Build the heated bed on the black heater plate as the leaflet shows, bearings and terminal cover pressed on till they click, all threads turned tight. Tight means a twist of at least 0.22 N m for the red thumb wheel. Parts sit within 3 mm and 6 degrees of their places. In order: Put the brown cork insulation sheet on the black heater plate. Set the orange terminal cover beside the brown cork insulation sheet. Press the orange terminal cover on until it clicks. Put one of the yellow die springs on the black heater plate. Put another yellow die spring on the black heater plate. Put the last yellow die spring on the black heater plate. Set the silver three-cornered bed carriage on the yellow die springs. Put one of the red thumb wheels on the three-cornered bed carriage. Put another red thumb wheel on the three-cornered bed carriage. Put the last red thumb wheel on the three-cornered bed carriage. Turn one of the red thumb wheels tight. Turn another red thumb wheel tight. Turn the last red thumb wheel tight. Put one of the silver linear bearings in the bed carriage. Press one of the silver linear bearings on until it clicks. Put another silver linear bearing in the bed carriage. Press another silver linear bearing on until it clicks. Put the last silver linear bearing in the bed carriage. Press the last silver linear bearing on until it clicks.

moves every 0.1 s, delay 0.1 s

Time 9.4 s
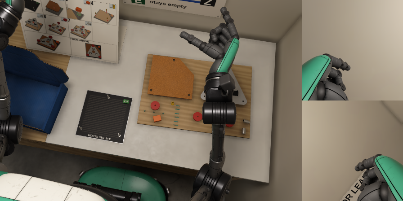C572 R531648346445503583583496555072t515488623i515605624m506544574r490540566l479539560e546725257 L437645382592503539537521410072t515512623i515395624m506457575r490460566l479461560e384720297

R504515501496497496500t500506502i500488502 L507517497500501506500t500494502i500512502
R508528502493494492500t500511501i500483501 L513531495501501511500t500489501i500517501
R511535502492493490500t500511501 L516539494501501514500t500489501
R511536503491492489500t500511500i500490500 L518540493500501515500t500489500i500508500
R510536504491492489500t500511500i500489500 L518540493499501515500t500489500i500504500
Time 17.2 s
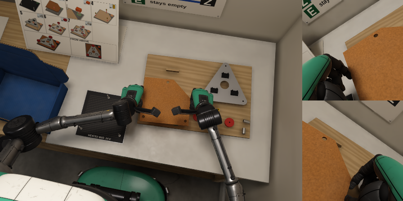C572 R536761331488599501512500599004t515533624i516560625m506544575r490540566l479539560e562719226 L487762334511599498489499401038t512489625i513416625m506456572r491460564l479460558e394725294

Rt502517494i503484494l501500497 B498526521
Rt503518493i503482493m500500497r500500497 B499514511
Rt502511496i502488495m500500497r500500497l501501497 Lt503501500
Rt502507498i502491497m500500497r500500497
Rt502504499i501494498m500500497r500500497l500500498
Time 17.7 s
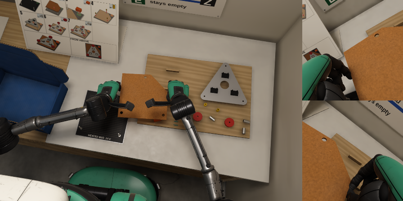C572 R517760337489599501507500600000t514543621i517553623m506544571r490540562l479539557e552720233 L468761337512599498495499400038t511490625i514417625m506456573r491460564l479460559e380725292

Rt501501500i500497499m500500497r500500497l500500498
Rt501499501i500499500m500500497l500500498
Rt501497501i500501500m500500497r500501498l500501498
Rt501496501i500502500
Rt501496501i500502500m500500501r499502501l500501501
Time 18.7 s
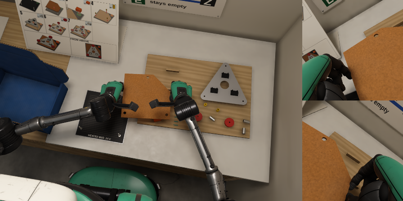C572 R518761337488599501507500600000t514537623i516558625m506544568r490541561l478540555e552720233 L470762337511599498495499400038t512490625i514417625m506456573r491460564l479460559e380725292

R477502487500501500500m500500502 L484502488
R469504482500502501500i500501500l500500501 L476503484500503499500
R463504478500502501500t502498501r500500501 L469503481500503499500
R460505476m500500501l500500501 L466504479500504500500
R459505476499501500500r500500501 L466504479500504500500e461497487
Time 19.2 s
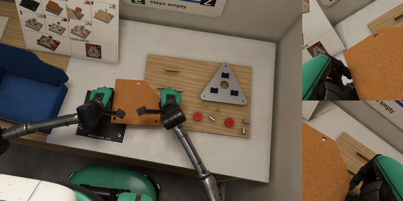C572 R507763330488599501510500600000t513536624i516559625m507544571r490541563l479539557e550722230 L459763331512599498493499400039t512490625i513416625m506456573r491460564l479460559e367727288

R459505476499502500500m500500501 L466504479e460494486
R459505476500502501500 L466505479499503500500
R460505476500502501500l500500501 L468505480500504500500
R462506476500502501500 L470505480500504499500
R464506477500502500500r500500501 L472505480499504499500
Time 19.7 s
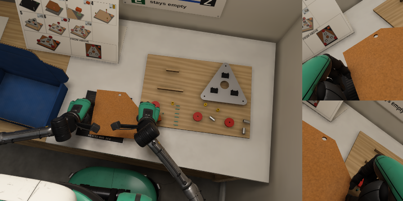C572 R488765318489599501514500599001t513536624i516559625m507544572r490541564l479539558e543730226 L439766321511599498488500401039t512490625i513416625m506456573r491460564l479460559e346724280

R466507477 L473506480
R469508479500501501500 L477507481500503500500
R475508482 L483507483
R482506486 L489506486
R487504491 L494504490
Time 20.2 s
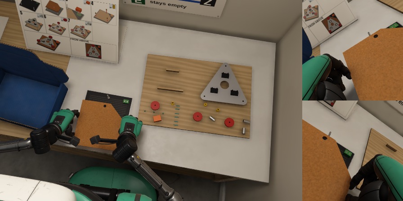C572 R473769307489599502518500598001t513536624i516560625m507544572r490541565l478539559e535736223 L425770311511599498485500401039t512490625i513416625m506456573r491460564l479460559e331718269

R491502495 L498502494
hold
hold
L504499499500502499500
hold
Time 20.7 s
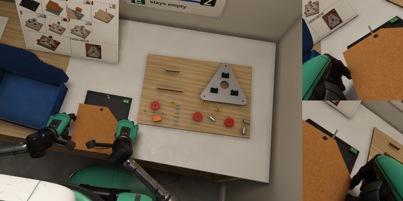C572 R471771304489599502518500598001t513536624i516560625m507544572r490541565l478539559e534737221 L422771309511599498484499401039t512490625i513416625m506456573r491460564l479460559e329716267

hold
R497499502500500500500 L504498501
R497499506 L505499505
R499499511 L506499511
R500498516500500501500 L507499517499502499500e505499510
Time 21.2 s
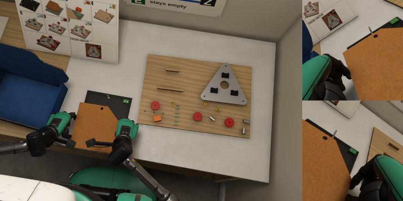C572 R471771306489599502518500598001t513536624i516560625m507544572r490541565l478539559e533738222 L423772311511599498484499401039t512490625i513416625m506456573r491460564l479460559e329716267

R501498520500501500500 L509499521500503498500
R502498523500501500500 L509499524500503498500
R502499522500501500500 L509500523
R501500519500501500500 L509500520500503499500
R500501514 L507501514
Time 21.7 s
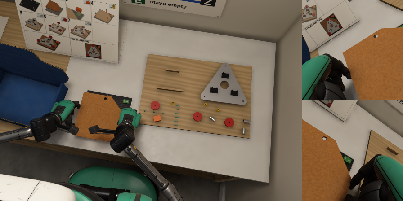C572 R473771316490600502521500598001t513536624i516560625m507544572r490541565l478539559e531739229 L425772322512599496482499402039t512490625i513416625m506456573r491460564l479460559e332716272

R499501509 L506500509
R498500506 L505500504
R497500503 L504500501
hold
L504499499500501499500
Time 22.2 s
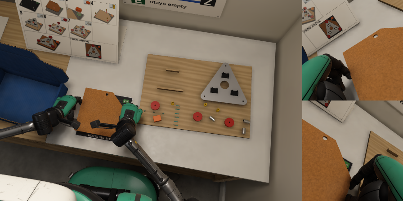C572 R474772320490600501521501598001t513536624i516560625m507544572r490541565l478539559e529740232 L426773327513599496481499402039t512490625i513416625m506456573r491460564l479460559e334717274

hold
R497499501
hold
L504500499
R497500501
R497502501 L504502499500501499500
R497503500e501499502 L504503498
R496505500 L504505498
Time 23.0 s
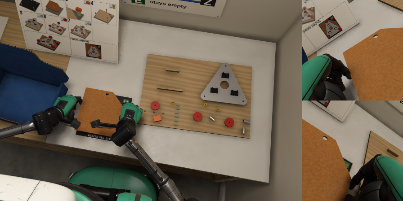C572 R474772320490600502521501598001t513536624i516560625m507544572r490541565l478539559e529740232 L426773327513599497481499402039t512490625i513416625m506456573r491460564l479460559e335717274

R497507500 L504507498
R497508500 L503508499
R498509500 L503509499
R498509500 L502509499
R499509499 L502508498
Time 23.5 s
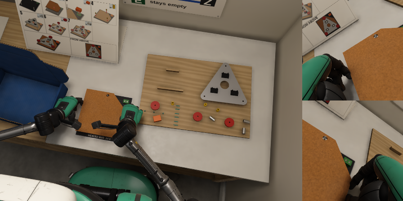C572 R474776320490600502521500598001t513536624i516560625m507544572r490541565l478539559e530740231 L426778327513599496481499402039t512490625i513416625m506456573r491460564l479460559e335719273

R499507499 L502506499
R499504500 L501503500
L501501500
hold
hold
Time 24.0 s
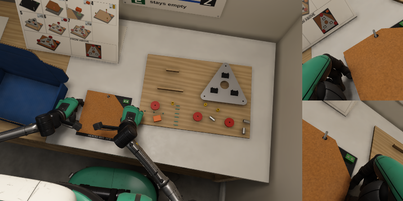C572 R475780320490599502521501598001t514535624i516559625m507544572r490541565l478539559e530740230 L426781327513599496480499402039t513490625i514416625m506456573r491460564l479460559e335719273

hold
R498501501 L501500499
R497502501500499500500 L500501499500500500500
R497501501 L500502499
R498501501
R501500500 L500500500
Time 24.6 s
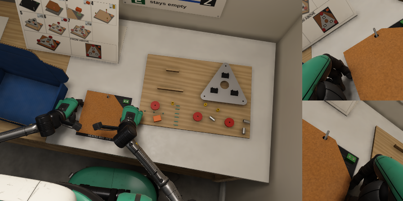C572 R474780320490600501520501598001t514535624i516559625m507544572r490541565l478539559e529740230 L425782327513599496481499402039t513490625i514416625m506456573r491460564l479460559e335719272

R503500500 L499499500
R503499500t501499500
R504499499
R504499499 L501500500
R503500500t500499500i500501500m500500502r500499501l500500501 Lt501502500i500499500m500500501r500500502l500501501
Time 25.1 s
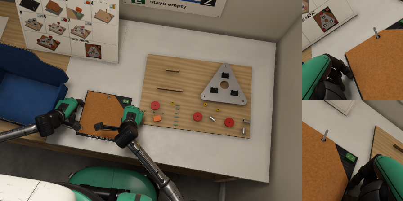C572 R475780320490599501520501598002t515535624i516559625m507544572r490541565l478539559e530739230 L425782327513599496481499402039t515490625i515416626m506456573r491460564l479460559e335719272

L501500500
L501500499t500501500m500500501
hold
Rt500498500i499502500 L501499500t500502500i500497500
R500498500 L500499500
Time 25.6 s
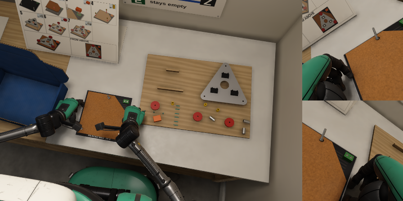C572 R476780320490599501520501598004t515534624i516560625m507544574r490540566l478539560e531739229 L425782327513599496480499402041t515492625i515415626m506456574r491460566l479461559e335720272

R500496500t500498500 L498498501i500497500
R501494500i500501500 L495495501i500499500
R501493499 L493492501e493491501
L495493501
R500498500
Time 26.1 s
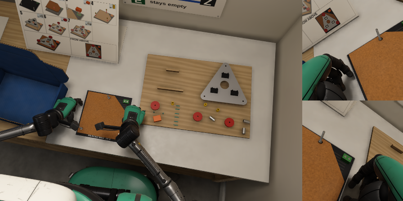C572 R476778320490599501520501598007t515532624i515562625m507544574r490540566l478539560e531739230 L423779327513599496480499402045t515494625i515412626m506456574r491460566l479461559e334718272

hold
hold
R500489500 L500490499
R501480500 L500479499501500499500
R506479501500499503500 L499474499503502498500
R513485501500497506500t500497500i499503500 L498476498505503497500t500499500i500502500
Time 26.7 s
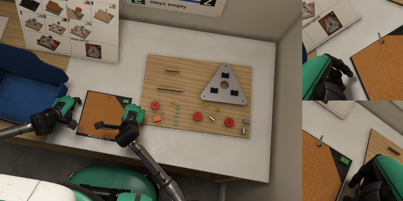C572 R477773320490599502520501598007t515532624i515562625m507544574r490540566l478539560e533738231 L423774327514599497480500402045t515494625i515412626m506456574r491460566l479461559e331715272

R523492501500494510500t500491500i499509500 L498478496508506494500t500493500i500508500
R530497501500492514500e535472483 L497479494511508492500t500490500i500511500
R534500501500491515500i500506500 L496480493512509491500t500490500i500511500
R534500502501491516500 L496480492512509490500t500491500i500512500
R532501502501491516500 L495482493512509490500t500491500i500512500
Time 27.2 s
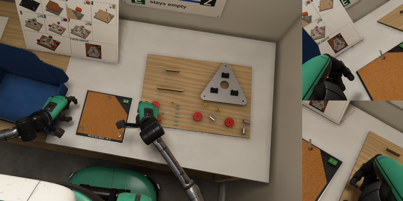C572 R488770320472596499508504600019t515523624i515570625m507544574r490540566l478539560e545728225 L422763325525596510471518406031t515485625i515423626m506456574r491460566l479461559e324708266

R531501503501491515500 L495484493513509490500t499491500i500513500
R529501503500491515500 L495486492513508491500t500489500i501513500
R527502503500492515500 L494488490512508491500t500488500i501507500
R528505503500493514500 L493492487511508491500t500496499i500503499
R529508502501493513500 L492496485510508492500t501488496i502514495m500500499r500500499l500499499
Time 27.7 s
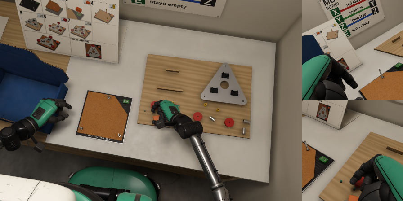C572 R502771321447585492490503599020t515523624i515571625m507544574r490540566l478539560e555715222 L420754322544586527462544419007t515470625i516441626m506456574r491460566l479461559e316698256

R523507501501494510500 L491499485509507493500t500496500i500502500m500500501r499500500l500499500
R511503501501497506500 L491502486509506493500t501489497i502510497m500500499r500500499l500500499
R503500501500499502500 L491503486509506493500t503477490i504520490m500500497r500500497l500500498
L491502485509507493500t499502501i499496501m500500501r500500501l500500501
R499500499 L491501483511508492500t499502501i499498501m500500499r500500499l501500500
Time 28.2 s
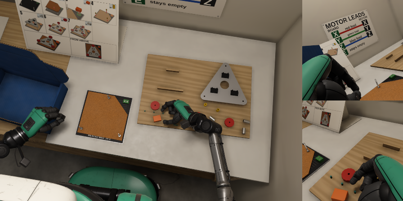C572 R511773322436576488482500598020t515523624i515571625m507544574r490540566l478539560e553719223 L416753314558574534459563434000t516459622i517449623m506456573r490460565l478461558e312692249

L493501485509507493500i500497501m500500498r500500499l501500499
L497501492504504496500t500503501i499496501m500500501r500500501l500500501
R500500500 Lm500500502
Lt500502501
hold
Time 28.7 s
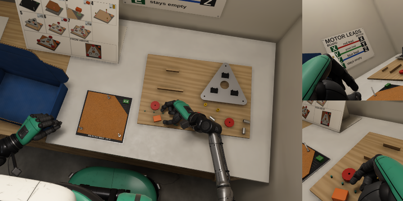C572 R511773322436576488482500598020t515523624i515571625m507544574r490540566l478539560e553719223 L414753309567564537460573445000t515463624i516444625m506456574r490460566l478461559e312690248

hold
R492504499500499500500
R485509499
R485511499499499499500
R490511499
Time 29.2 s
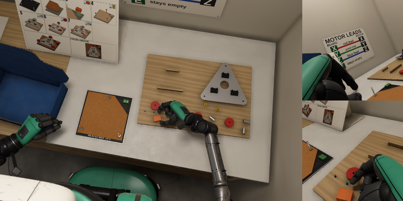C572 R507775321436576487481501598020t515523624i515571625m507544574r490540566l478539560e552720223 L414753309567564537460573445000t515464625i516443625m506456574r490460566l478461560e312690248

R495510500
R498509500
R500506500
hold
R500501500
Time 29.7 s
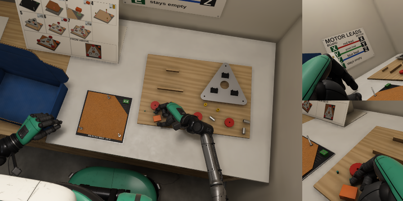C572 R505780321437576486480501598020t515523624i515571625m507544574r490540566l478539560e550723224 L414753309567564537460573445000t515464625i516443625m506456574r490460566l478461560e312690248

Rt500503500i500498500
Rt500505500i500495500
hold
Rt500504500i500495500
Rt500504500i500495500
Rt500504500i500495500
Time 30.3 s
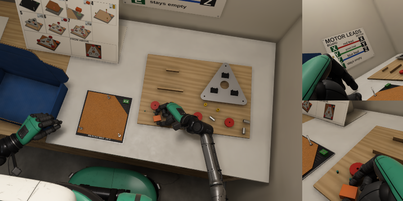C572 R505780321437577486480501598013t515527624i515566625m507544574r490540566l478539560e550723224 L414753309567564537460573445000t515464625i516443625m506456574r490460566l478461560e312690248

Rt500504500i500495500
Rt500504499i500496499
Rt501508497i502491497m500500497r500501498l501500498
Rt501513496i502487495r500500497
Ri502488496m500500497l501501497
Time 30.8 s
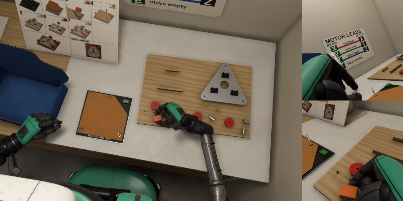C572 R505780321437577486480501598009t515529624i516563625m507544573r490540565l479539559e550723224 L414753309567564537460573445000t515464625i516443625m506456574r490460566l478461560e312690248

Rt501509498i501492498m500500497r500500497
Rt500506499i500496499m500500497r500500497l500500498
Rm500500497r500500497l500500498
Ri501495499m500500497r500501497l500500498
R500498500m500500497l500501498
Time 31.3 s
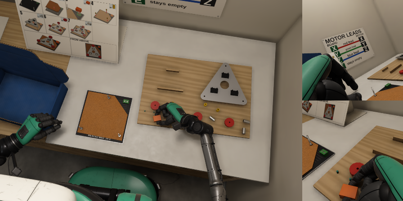C572 R505780321437577486480501598010t515529624i515563625m507544568r490540560l479540555e550723224 L414753309567564537460573445000t515464625i516443625m506456574r490460566l478461560e312690248

R499489500
R496480503500502500500
R483481510500506500500
R469487517500510500500
R463493521500513500500
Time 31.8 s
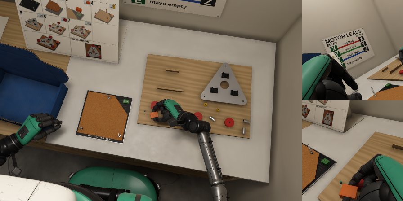C572 R500774324436577490486501599010t515529624i516563626m507544566r490541559l479541554e551721224 L414753309567564537460573445000t515464625i516443625m506456574r490460566l478461560e312690248

R463497521500513500500t501506499i501493498r499501500
R464500519501513500500t501507498i501492497r499501499l500500499
R466501518501513500500t501509498i501491497m500500498
R467505518500512500500t501511497i501490497m500501498r500501498l500501498
R468509517500510500500t501512497i501489497m500501498
